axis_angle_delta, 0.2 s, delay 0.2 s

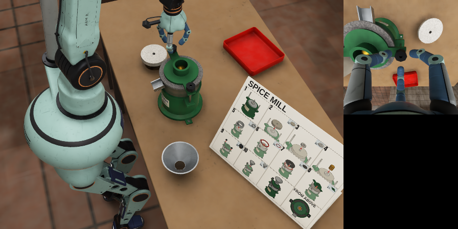R 298 90 225, 0 0 -100, 51 86 0, 45, tips 0 -31 146, 27 15 147, -27 15 147. Base. Camera -63 -894 1275, 20 54 -82, 94 -34 0

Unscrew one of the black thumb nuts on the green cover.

position: 0.0 0.0 -2.1; rotation: 0.32 -0.93 -0.21 0.1; gripper: 4.6; thumb: 0.0 0.0 0.0; index: 0.0 0.0 0.0; middle: 0.0 0.0 0.0
base: 0.0 0.0 0.0
